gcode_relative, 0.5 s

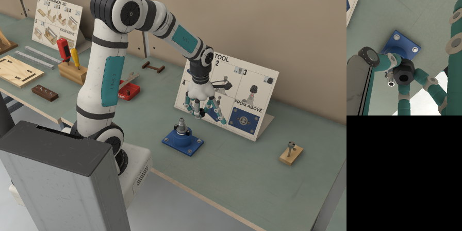R 472 -165 1009, 0 -1 -100, -84 54 -1, 26, tips 0 -21 146, 95 -31 143, 12 17 146, -13 17 146, -89 -29 145. Base. Camera -502 -493 1864, 70 32 -64, 38 -93 -5

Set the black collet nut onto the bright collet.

G91 G1 X0.2 Y71.1 Z-17.8 A0.3 B0.2 C8.2 S11.6
